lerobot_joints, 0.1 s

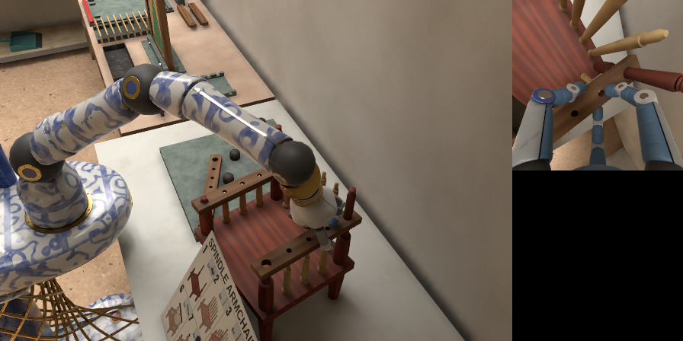R joints 22 51 -46 60 57 75 -18, 581 -375 306, 37 9 -92, 64 -74 18, 35, tips 0 -28 146, 18 10 144, -24 14 147. Torso joints 589. Base. Camera 222 -918 1064, 26 68 -68, 93 -37 -1
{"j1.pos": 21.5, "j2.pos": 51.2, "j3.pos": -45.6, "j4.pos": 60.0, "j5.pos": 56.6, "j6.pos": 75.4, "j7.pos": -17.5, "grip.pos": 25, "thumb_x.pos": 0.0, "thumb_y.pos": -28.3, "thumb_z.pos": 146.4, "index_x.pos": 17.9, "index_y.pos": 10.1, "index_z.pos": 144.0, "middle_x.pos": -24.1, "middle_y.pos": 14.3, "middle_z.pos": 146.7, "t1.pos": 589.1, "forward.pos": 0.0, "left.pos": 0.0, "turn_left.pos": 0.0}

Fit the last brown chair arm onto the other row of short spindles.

{"j1.pos": 21.4, "j2.pos": 51.4, "j3.pos": -45.4, "j4.pos": 60.4, "j5.pos": 56.6, "j6.pos": 74.9, "j7.pos": -17.8, "grip.pos": 14, "thumb_x.pos": 0.0, "thumb_y.pos": -19.7, "thumb_z.pos": 143.3, "index_x.pos": 18.0, "index_y.pos": 10.3, "index_z.pos": 144.2, "middle_x.pos": -16.3, "middle_y.pos": 4.2, "middle_z.pos": 142.6, "t1.pos": 589.2, "forward.pos": -0.1, "left.pos": -0.1, "turn_left.pos": 0.0}
